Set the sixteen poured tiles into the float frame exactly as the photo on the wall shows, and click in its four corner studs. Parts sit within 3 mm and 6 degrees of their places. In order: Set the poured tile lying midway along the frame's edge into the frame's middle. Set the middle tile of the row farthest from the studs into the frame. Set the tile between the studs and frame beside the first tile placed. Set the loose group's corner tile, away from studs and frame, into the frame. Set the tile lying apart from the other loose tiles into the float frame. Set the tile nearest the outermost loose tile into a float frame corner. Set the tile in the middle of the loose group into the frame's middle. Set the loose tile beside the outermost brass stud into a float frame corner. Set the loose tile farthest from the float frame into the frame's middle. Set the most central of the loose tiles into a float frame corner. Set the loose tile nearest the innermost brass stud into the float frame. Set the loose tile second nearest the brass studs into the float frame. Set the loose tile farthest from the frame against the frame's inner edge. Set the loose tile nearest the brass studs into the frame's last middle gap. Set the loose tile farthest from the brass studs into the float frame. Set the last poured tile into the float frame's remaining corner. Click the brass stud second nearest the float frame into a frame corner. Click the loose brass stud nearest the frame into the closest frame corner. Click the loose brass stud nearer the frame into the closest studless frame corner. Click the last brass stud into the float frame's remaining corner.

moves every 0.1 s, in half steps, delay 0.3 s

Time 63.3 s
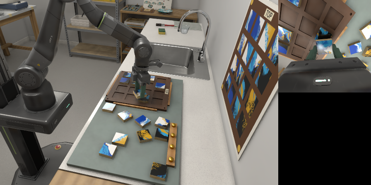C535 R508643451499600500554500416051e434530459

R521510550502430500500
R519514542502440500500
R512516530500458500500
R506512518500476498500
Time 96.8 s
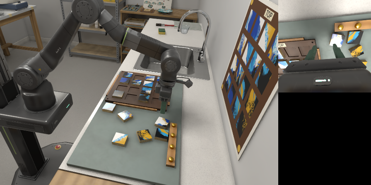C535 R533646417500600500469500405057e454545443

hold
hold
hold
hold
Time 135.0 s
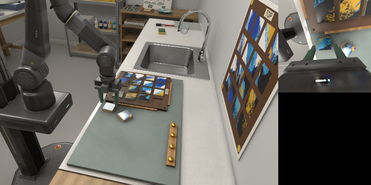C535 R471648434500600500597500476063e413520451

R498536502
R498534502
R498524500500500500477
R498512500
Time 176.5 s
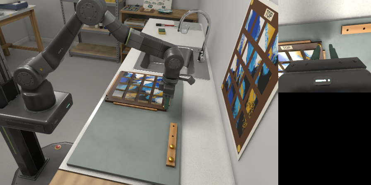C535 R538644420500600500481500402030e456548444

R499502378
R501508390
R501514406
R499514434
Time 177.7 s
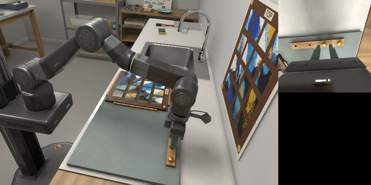C535 R539647375500600500481500402030e462562421

hold
R498514502
R498528502
R498528502
R498520502500500500478
R498510502
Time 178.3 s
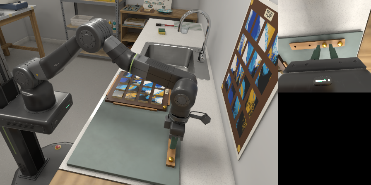C535 R538651376500600500481500402030e463563421

hold
hold
hold
hold
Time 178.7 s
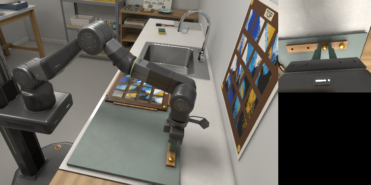C535 R539654376500600500481500402016e464564421

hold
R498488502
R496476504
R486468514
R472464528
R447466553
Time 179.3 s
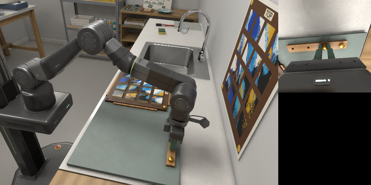C535 R538651376500600500481500402016e463563421

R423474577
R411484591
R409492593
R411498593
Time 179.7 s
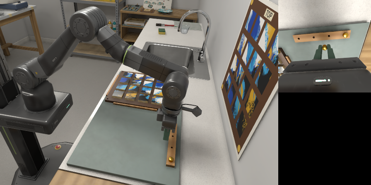C535 R528645387500600500481500402017e453548428

R409498593
R409498591
R409498591
R409498591
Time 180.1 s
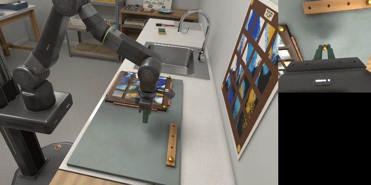C535 R508644407500600500481500402016e438533439

R409500591
R409502591
R411502591
R419506581
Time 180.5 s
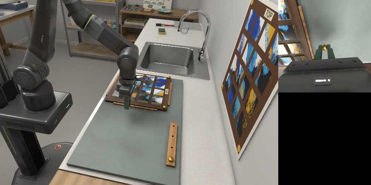C535 R488644427500600500481500402016e422524449

R431512569
R451512549
R472510530500500500500
R486506512
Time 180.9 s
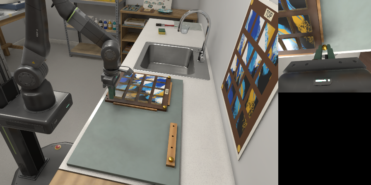C535 R470646445500600500481500402016e409519455

hold
hold
hold
R500500500
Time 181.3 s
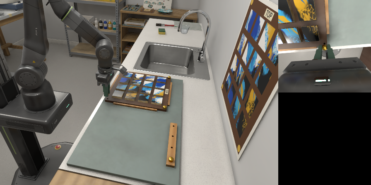C535 R466648449500600500481500402016e407518457

hold
R500500500
R502500500
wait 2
R498500498
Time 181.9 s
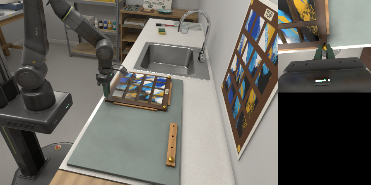C535 R466648449500600500481500402016e407518457

hold
hold
hold
hold
hold
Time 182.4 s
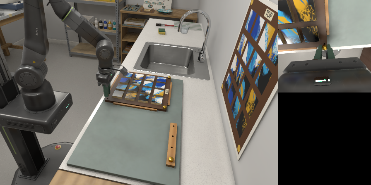C535 R466648449500600500481500402016e407518457

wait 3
R500514500
R500526502
R500522502
R498510500
R498506500
R498504500
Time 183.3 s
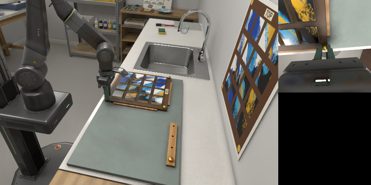C535 R467652450500600500481500402016e411519457

R498504500
R498504500
hold
hold
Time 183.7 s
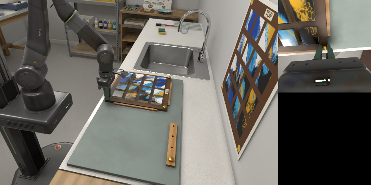C535 R467653450500600500481500402016e412520458

R498502500500500500511
hold
hold
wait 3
R500490498
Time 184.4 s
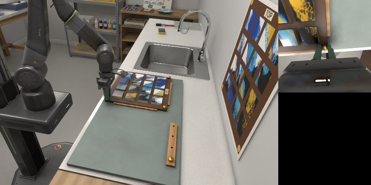C535 R466653450500600500481500402027e413520458

R498474498
R498470500500500500473
R498484500
hold
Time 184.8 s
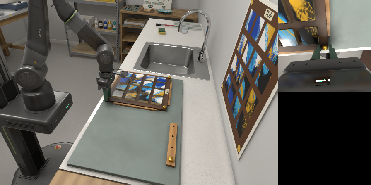C535 R467652449500600500481500402027e410519457

hold
hold
hold
hold
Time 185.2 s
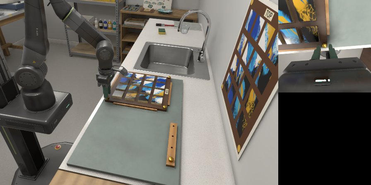C535 R466649449500600500481500402021e408519457

hold
R498504500
R498512500
R500518500
R500518500
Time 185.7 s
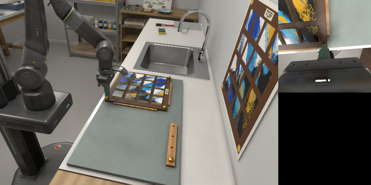C535 R466649449500600500481500402000e409519457

R500520500
R500528500
R498532500
hold
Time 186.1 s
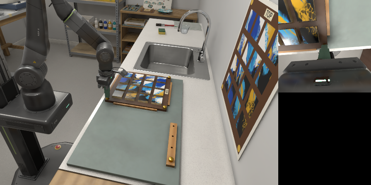C535 R466651450500600500481500402000e411519457

hold
R498514500
R498500500500502502523
R498496500
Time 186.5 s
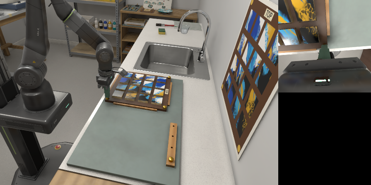C535 R466651450501600500481500402000e411519457

R498496498500500500500
hold
R500500500
R500510500
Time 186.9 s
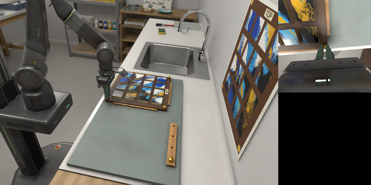C535 R466651449500600500480500402023e410519457

R500518500
R498514500
hold
hold
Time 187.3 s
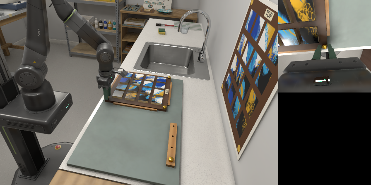C535 R466653449500600500480500402023e412520458

R498498500500500500497
R500498500500500500496
R500500500
hold
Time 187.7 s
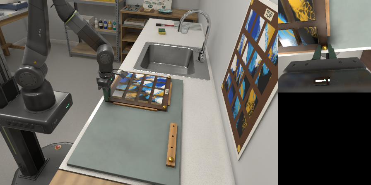C535 R466653449500600500480500402023e412520458

R498500498500500500497
hold
hold
R498498500
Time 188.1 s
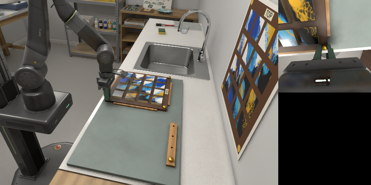C535 R466653450500600500480500402017e413520458

R498496500
R498492500
R498490500
R498492498500500500496
R500494498500500500509
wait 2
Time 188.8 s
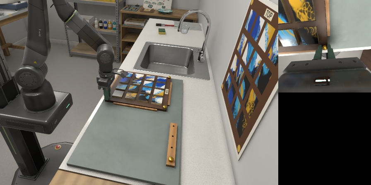C535 R466653450500600500480500402017e412520458

R498496500
hold
hold
hold
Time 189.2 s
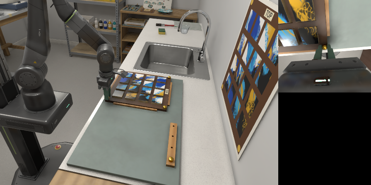C535 R467652449500600500480500402018e412520457

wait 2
R498496500500500500513
R498494500
R498484500
R500474498
R508468488
R522470470
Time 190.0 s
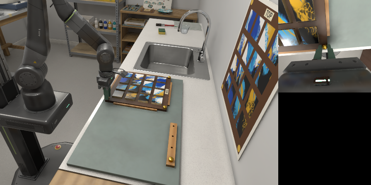C535 R467651449500600500480500402022e410519457

R543478445
R561486421
R571492407
R573496403
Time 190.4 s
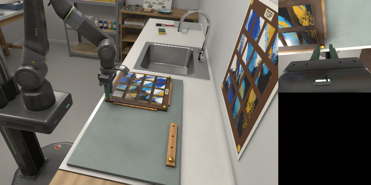C535 R472645443500600500480500402030e410519455

R575498403
R575498405
R573500405
R573500403
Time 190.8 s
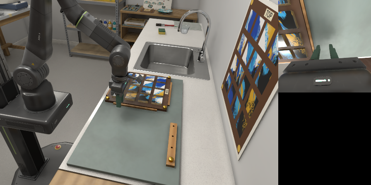C535 R491644419499600500480500402030e423524446

R573498403500500498500
R573498405
R573500405
R573500405
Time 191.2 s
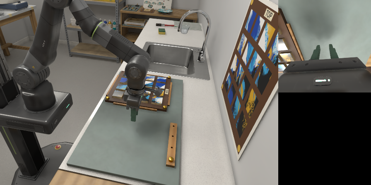C535 R505644400499600500480500402030e437533436

R573500405
R573504407
R565508417
R555512429
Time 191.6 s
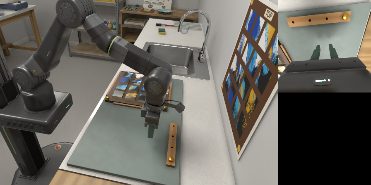C535 R522644378500600501480500402030e451547424

R539512450
R524510472
R510504490
hold
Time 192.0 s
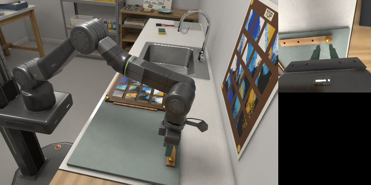C535 R534647362499600501480501402030e461564414

R498498502
hold
hold
hold
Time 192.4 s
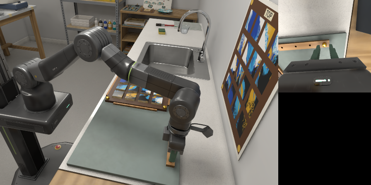C535 R536648361500600500480500402030e462567413

R498496502
R498496504
hold
hold
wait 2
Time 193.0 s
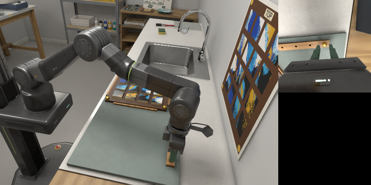C535 R536647361500600500480500402030e462566413

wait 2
R496512502
R496526502
R498528500
R498522500500500500478
R498510502
hold
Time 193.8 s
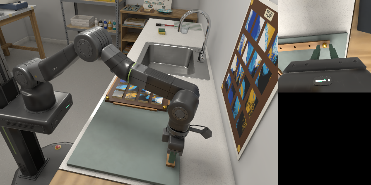C535 R536651361500600500480500402030e463568413

hold
hold
hold
hold
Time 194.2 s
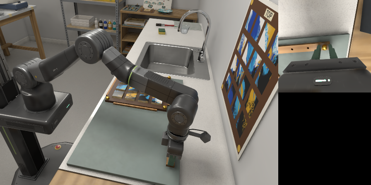C535 R536654361500600500480500402017e463568413

R498488502
R498476504
R494466518
R486464538
R475468570
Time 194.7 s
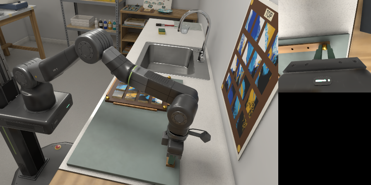C535 R535652361500600500480500402016e463567413

R465476600
R459484616
R459492617
R459496617
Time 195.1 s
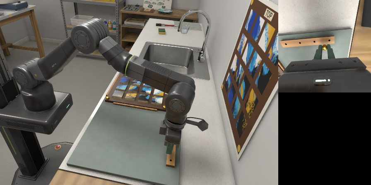C535 R532646372500600500480500402016e457554422

R459498617
R459498618
R459498618
R459498618
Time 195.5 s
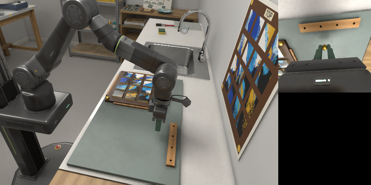C535 R523644398500600500480500402016e448541436

R457498617
R457498617
R459498618
R459498616
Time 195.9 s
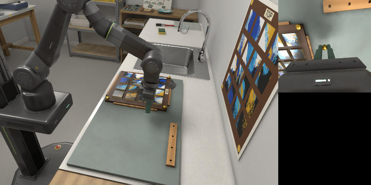C535 R513644428500600500480500402016e439533448

R459498616
R459498616
R459500616
R459498616
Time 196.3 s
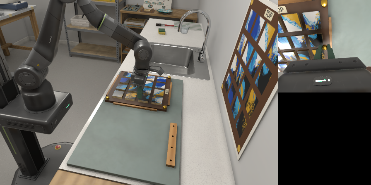C535 R505644450500600500480500402016e431528460

R459498618
R457498615
R459498616
R459500616
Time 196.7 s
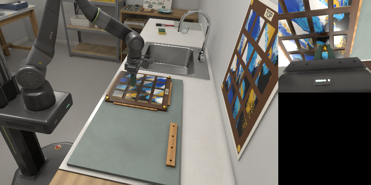C535 R496644477500600500480500402016e424526470

R459504614
R463508604
R469512588
R479512560500500500500
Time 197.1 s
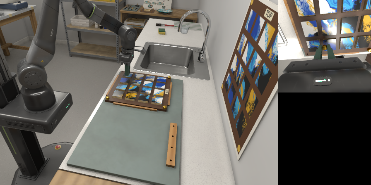C535 R487645503500600500480500402016e419526480

R488510534
R494504516
hold
hold
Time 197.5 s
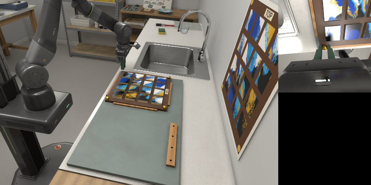C535 R481647520500600499480499402016e418528488

hold
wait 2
R498500494
hold
R500498496
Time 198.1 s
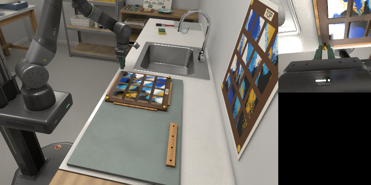C535 R480648521500600500480500402016e418528488

hold
hold
hold
hold
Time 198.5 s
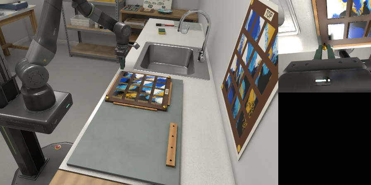C535 R481648520500600500480500402016e419528488

hold
R498512498
R498524500
R498522500
R498512498
R498504498
R498504498
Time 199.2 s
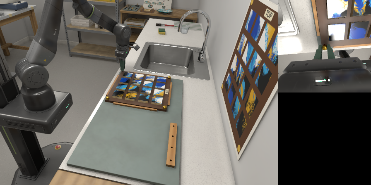C535 R480651521500600500480500402016e420530489

R498504498
R498504498
hold
hold
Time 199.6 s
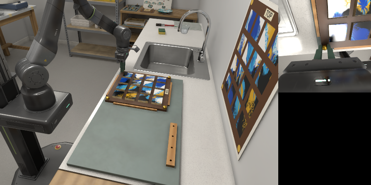C535 R480653521500600500480500402016e421530490

R498500498500500500511
hold
hold
hold
R498490498
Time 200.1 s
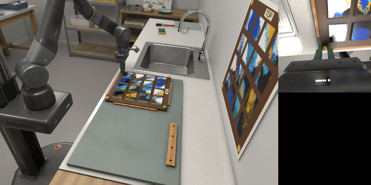C535 R480653521500600500480500402026e421530490

R500472498
R500468498500500500473
hold
R498496498
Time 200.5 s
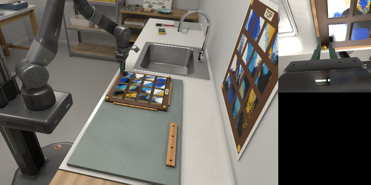C535 R481651521500600500480500402027e420529489

hold
hold
hold
R498504498
